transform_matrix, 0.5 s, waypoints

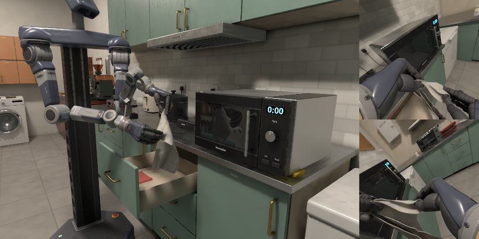R 581 167 1016, 35 88 -33, 93 -37 1, 0, tips 14 39 125, 22 50 126, 4 48 126, -13 47 121, -28 49 109. L 544 225 1099, 36 -2 -93, -56 -80 -19, 0, tips 13 -39 125, 19 -51 126, 4 -51 126, -13 -47 121, -27 -49 109. Camera 1411 -347 1271, -78 59 -19, 60 80 0
right matrix: 0.119 0.928 0.354 0.581 0.308 -0.374 0.875 0.167 0.944 0.005 -0.330 1.016; gripper: 0.000; thumb: 0.014 0.039 0.125; index: 0.022 0.050 0.126; middle: 0.004 0.048 0.126; ring: -0.013 0.047 0.121; little: -0.028 0.049 0.109
left matrix: 0.746 -0.563 0.356 0.544 -0.594 -0.804 -0.025 0.225 0.300 -0.193 -0.934 1.099; gripper: 0.000; thumb: 0.013 -0.039 0.125; index: 0.019 -0.051 0.126; middle: 0.004 -0.051 0.126; ring: -0.013 -0.047 0.121; little: -0.027 -0.049 0.109

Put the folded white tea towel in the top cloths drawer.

right matrix: 0.068 0.983 0.172 0.533 0.628 -0.175 0.758 0.176 0.775 0.057 -0.629 1.027; thumb: 0.017 0.061 0.118; index: 0.020 0.037 0.121; middle: 0.005 0.043 0.123; little: -0.028 0.050 0.109
left matrix: 0.268 -0.849 0.456 0.503 -0.924 -0.360 -0.128 0.265 0.273 -0.387 -0.881 1.076; thumb: 0.017 -0.064 0.116; index: 0.019 -0.037 0.121; middle: 0.005 -0.044 0.122; ring: -0.012 -0.047 0.122; little: -0.027 -0.048 0.109
